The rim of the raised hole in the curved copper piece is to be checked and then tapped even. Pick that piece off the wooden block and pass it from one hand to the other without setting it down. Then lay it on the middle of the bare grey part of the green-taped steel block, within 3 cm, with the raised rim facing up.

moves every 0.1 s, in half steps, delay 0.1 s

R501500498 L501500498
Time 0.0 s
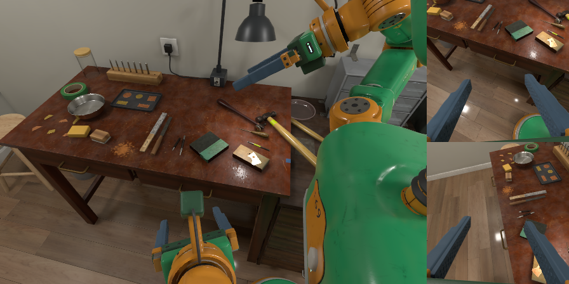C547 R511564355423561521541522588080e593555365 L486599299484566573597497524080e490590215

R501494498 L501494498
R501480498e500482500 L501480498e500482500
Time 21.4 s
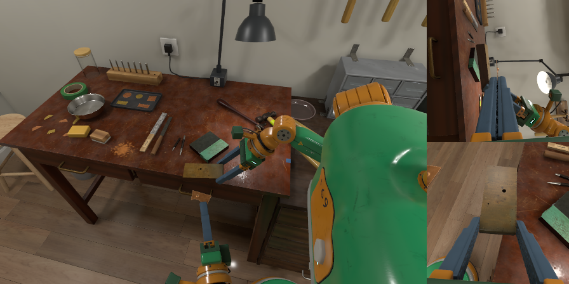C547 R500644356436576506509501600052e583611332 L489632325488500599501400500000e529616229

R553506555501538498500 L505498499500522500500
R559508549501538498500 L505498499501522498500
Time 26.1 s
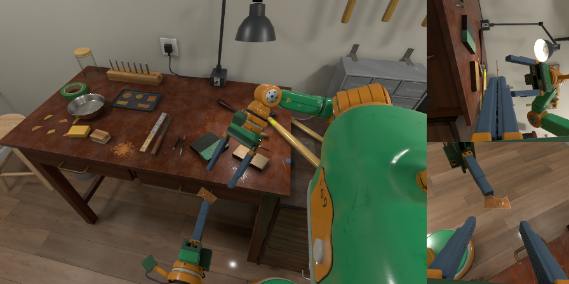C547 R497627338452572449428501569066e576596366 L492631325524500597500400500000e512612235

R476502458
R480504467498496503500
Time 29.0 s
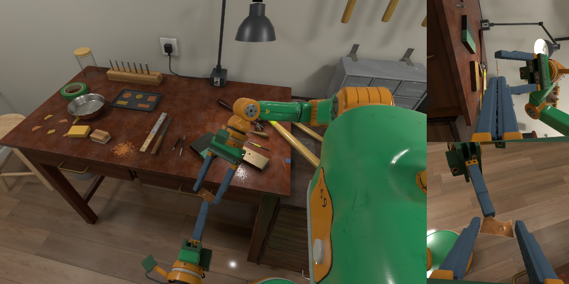C547 R489632329457571444420500561052e565599367 L492631325524500597500400500000e512612235

hold
R503500499500500500497
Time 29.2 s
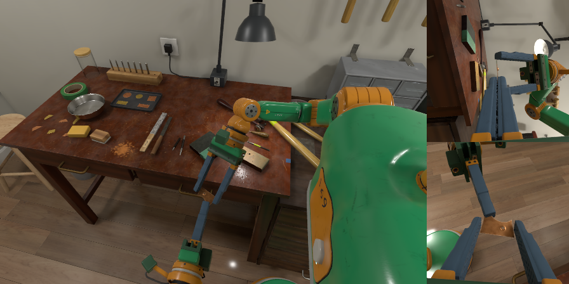C547 R489632329457571444420499561049e565599367 L491631325524500597500400500000e512612235

hold
hold
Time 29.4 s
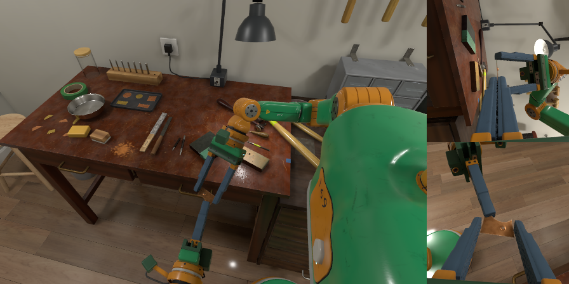C547 R490632329457571444420500561048e565599367 L492632325524500597500400500000e512612235

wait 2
L502498497501500498520
R501498498
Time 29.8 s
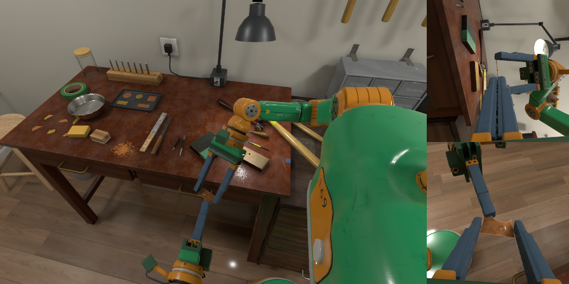C547 R490632329457571444421500561048e565599367 L492632325524500597500400500000e512612235

hold
hold
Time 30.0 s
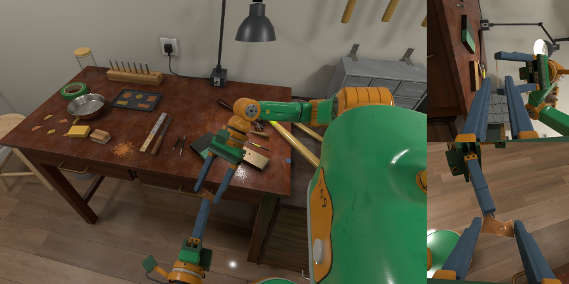C547 R490632329457571444420500561048e565599367 L492631325524500597500400500020e513612235

R501500505 L498500487
R505500519 L493500465
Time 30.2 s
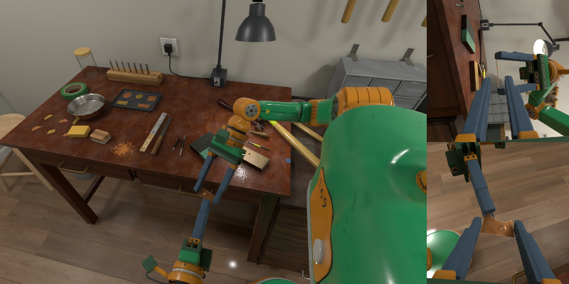C547 R490632329457571444420500561048e565599367 L492631325524500597500400500020e513612235

R506502536500502500500 L490498447
R503504549500506500500 L488498442
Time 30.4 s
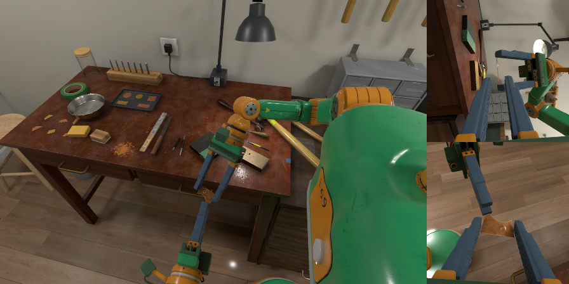C547 R490632331457571444420500561048e566598368 L491631322524500597500400500020e513612233

R501506561502516501500 L489500440
R498506569503526499500 L488500439
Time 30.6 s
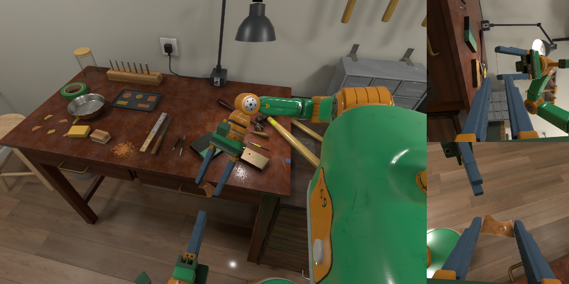C547 R490633336456570444422500562048e567597369 L489631316524500597500400500020e513612229

R498508573501532498500 L489498444
R495508574500536500500 L492498455
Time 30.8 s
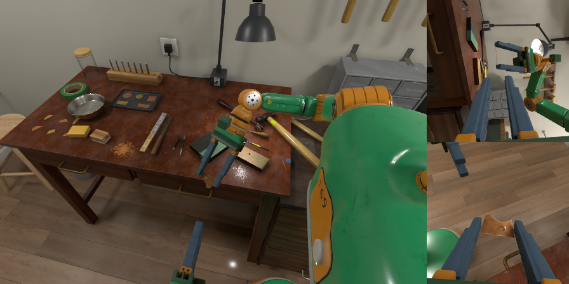C547 R490633344451571449427500569048e570596369 L488632309524500597500400500020e513611225

R495510571502536501500 L494498471
R495510571503538499500 L499500486
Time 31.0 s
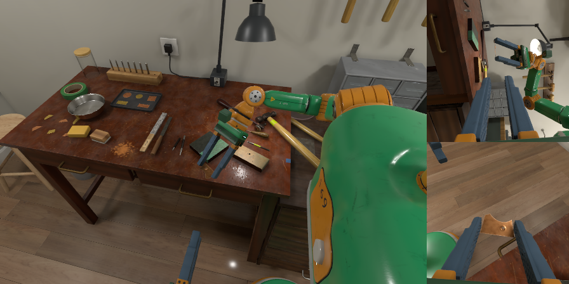C547 R490634352445570455437500577048e572596368 L487631305524500597500400500020e512610223

R496510570503538499500e513510487
R497510568502538501500
